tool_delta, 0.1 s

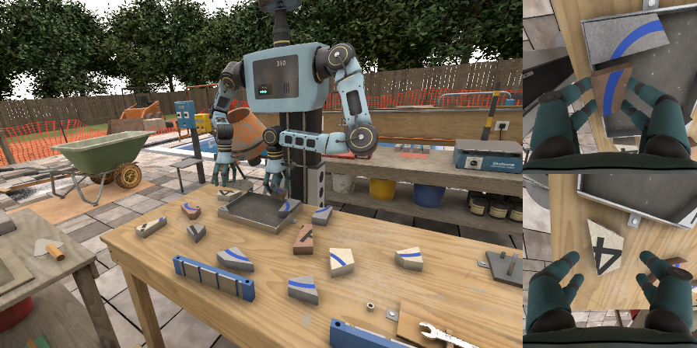R -187 373 991, -8 99 -15, -31 -17 -94, 80, tips 19 -48 131, 19 48 131, -19 48 131, -19 -48 131. L 38 380 875, 1 100 0, -65 0 -76, 39, tips 19 27 130, 19 -28 131, -19 -24 131, -19 21 130. Base. Camera 458, -2 33 94, 100 7 0

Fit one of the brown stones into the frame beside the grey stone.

R500500500500500500501t500500500i500500500m500500500r500500500 L501500502500500500485t500469487i500547473m500541475r500460475 B500500500
